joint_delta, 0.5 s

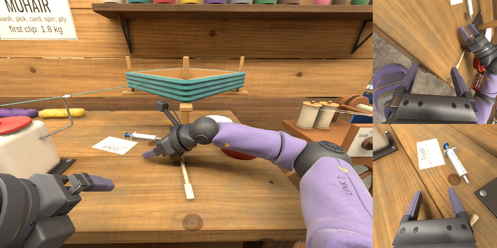R joints 84 84 -67 113 -104 40 17, 471 -269 23, 81 26 -53, 32 -95 2, 55. L joints 91 15 -51 120 70 -95 92, 353 -72 74, 38 -56 -74, -15 -83 54, 68. Torso joints 197. Head -46 24. Camera 145 -68 271, 63 -65 -41, -72 -70 0

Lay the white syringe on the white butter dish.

R501447513325620512326500 L500501500500500500500500
